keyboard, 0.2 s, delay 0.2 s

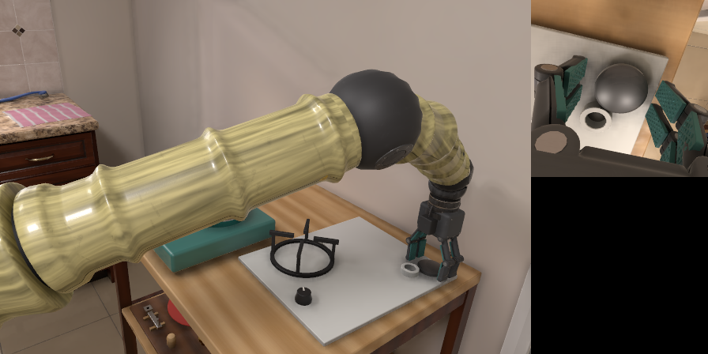R 401 570 826, 0 100 -1, 49 -1 -87, 80. Camera 602, 1 40 91, 100 -3 0

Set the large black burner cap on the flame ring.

> x36
